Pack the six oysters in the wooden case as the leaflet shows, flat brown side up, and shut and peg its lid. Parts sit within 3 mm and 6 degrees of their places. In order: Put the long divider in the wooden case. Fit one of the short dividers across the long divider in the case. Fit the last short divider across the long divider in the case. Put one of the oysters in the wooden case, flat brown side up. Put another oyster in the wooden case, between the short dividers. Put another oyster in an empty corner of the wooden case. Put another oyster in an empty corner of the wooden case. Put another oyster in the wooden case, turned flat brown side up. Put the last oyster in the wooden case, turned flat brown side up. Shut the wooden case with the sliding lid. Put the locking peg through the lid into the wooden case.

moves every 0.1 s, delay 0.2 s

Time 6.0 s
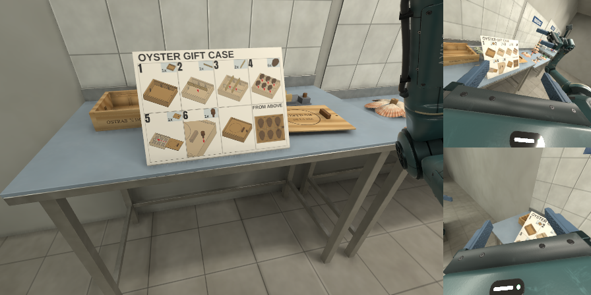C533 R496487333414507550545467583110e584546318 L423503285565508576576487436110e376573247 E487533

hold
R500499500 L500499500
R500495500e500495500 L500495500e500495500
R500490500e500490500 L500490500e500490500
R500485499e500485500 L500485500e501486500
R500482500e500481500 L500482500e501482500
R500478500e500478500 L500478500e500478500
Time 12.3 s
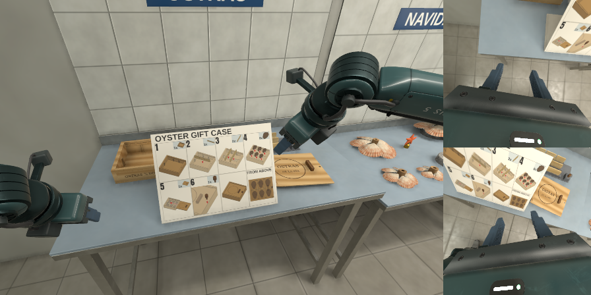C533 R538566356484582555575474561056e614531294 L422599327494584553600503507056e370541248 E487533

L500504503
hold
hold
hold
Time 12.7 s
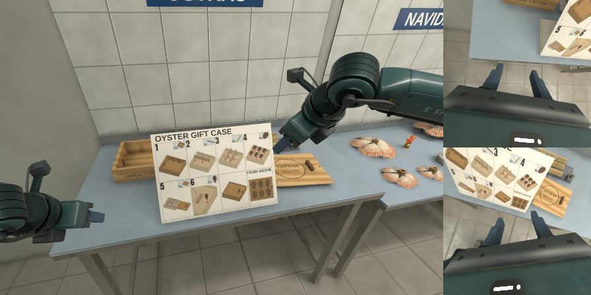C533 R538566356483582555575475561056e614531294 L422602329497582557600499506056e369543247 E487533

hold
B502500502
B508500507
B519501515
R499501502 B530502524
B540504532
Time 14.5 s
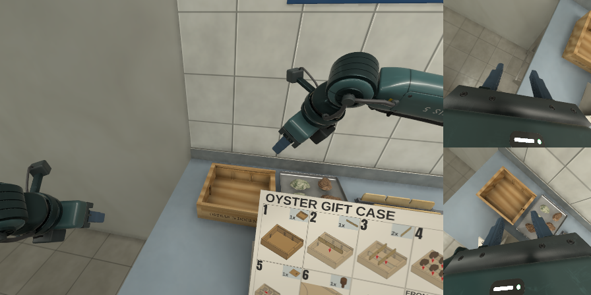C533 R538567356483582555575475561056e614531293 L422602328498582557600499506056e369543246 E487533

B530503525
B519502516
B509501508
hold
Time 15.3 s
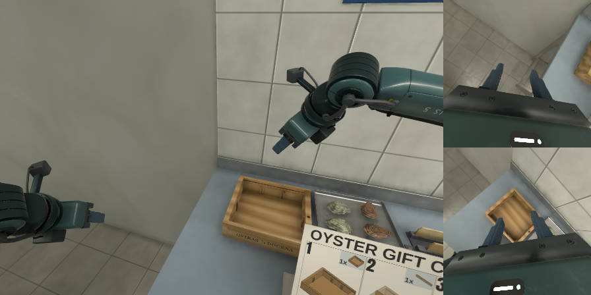C533 R538566357483582555575474561056e614531294 L422602329497582557600499506056e369543247 E487533

hold
hold
E494502
E473511
E442525
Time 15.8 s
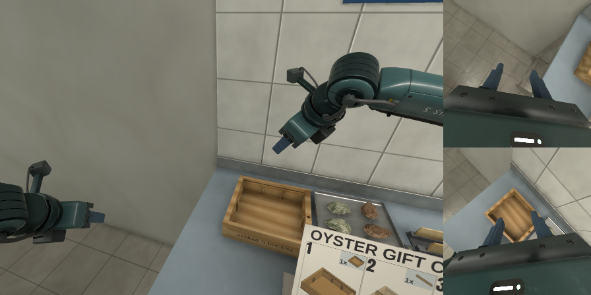C533 R537566357483582555575474561056e614531294 L422602328497582557600499506056e369543246 E487533

E413538
E401543
E410539
E438526
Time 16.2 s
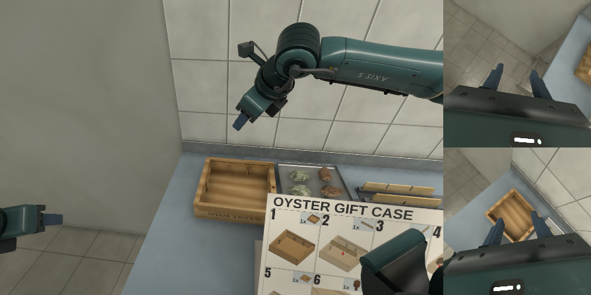C541 R499564363468582548554474580056e590528325 L396599303481582554594499534056e369541209 E470541

hold
hold
hold
hold
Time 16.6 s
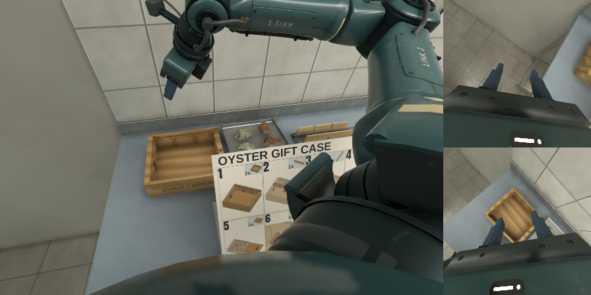C546 R471562361459582540536474590056e568527343 L383597280470582549585499553056e377539183 E458546

hold
hold
R513501506500508501500
R528502514500516502500
R546504522499526504500
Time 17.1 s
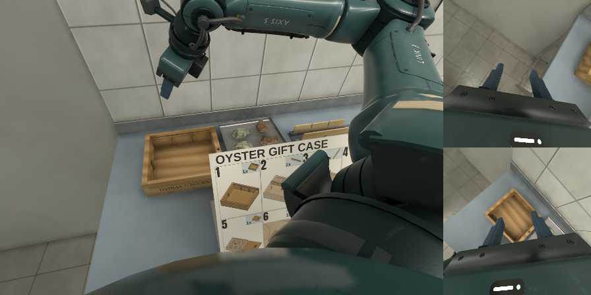C546 R472562362460582541539475589056e569527343 L383597280470582549584499554056e377539183 E458546

R557506528499533505500
R563508530499537505500
R564510529499537504472
R566513529499538504500
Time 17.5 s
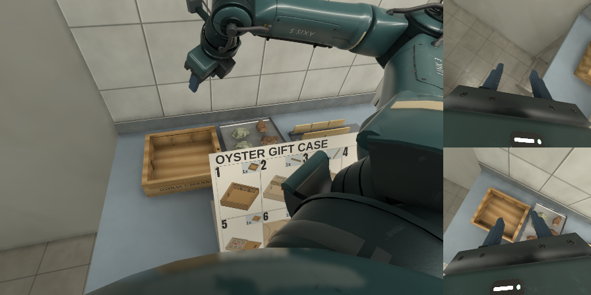C546 R494564372475580555575480563056e581533337 L383597280470582549584499554056e377539183 E458546

R565515529499538504500
R564518528499537505500
R564520527499537505500
R565522526499537504500
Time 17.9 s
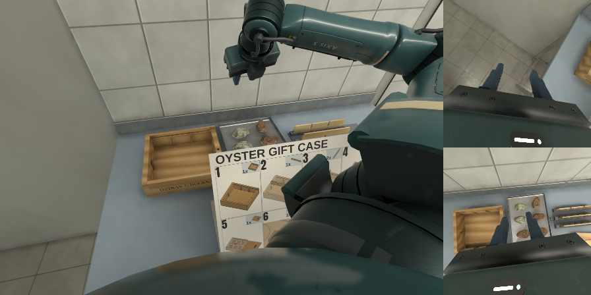C546 R521570385502580559598487515028e592538329 L383597280470582549584499554056e377539182 E458546

R565524526499538504500
R564526525500538504500
R563528525500537504500
R563530524499537505500
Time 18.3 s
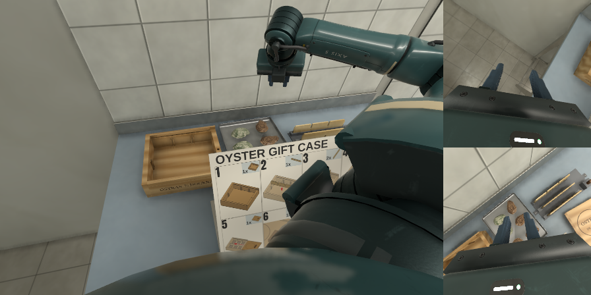C546 R549581396527582550592494461028e596539325 L383597280470582549584499554056e377539183 E458546

R563532524499537505500
R562535524499537505500
R560536523500537505500
R552533520500532504500
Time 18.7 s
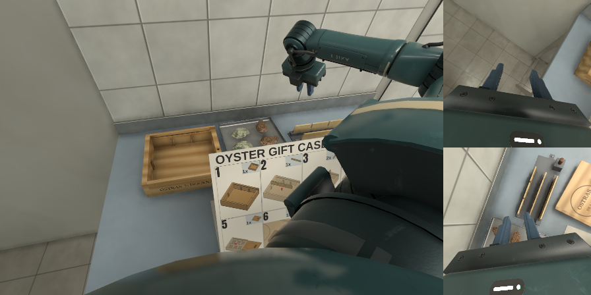C546 R576594406543586529559498419028e594540327 L383597280470582549584499554056e377539183 E458546

R542528517500526503500
R528519513500518502500
R514511508500510502500
R505505504500504501500
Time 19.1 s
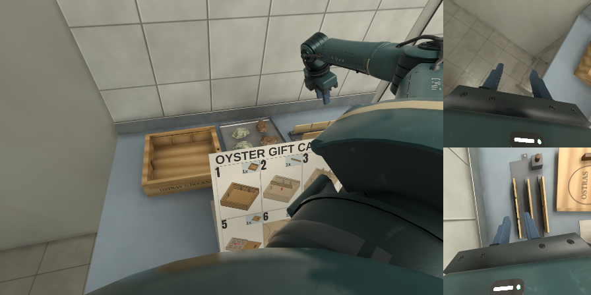C546 R594606413547588510523499403028e585541335 L383597280470582549584499554056e377539182 E458546

R502502502
R500501501501500500500
hold
R499500500500500500500
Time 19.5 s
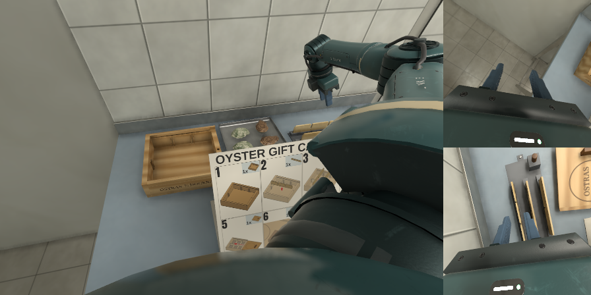C546 R596608414546588509519500402028e583542336 L383597280470582549584499554056e377539183 E458546

R500500500
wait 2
R502511501
R505524502
R509539503500499500500
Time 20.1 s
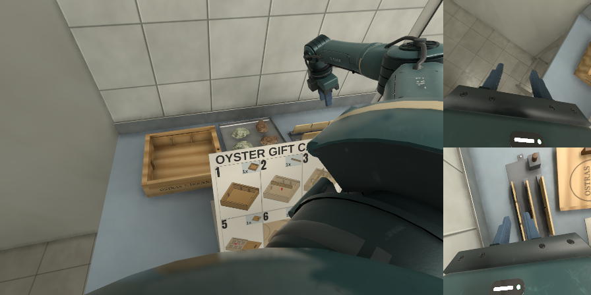C546 R596609414546588509519500402028e582542337 L383597280470582549584499554056e377539183 E458546

R511547504
R509545503501499500500
R506537502501499500500
R504529501
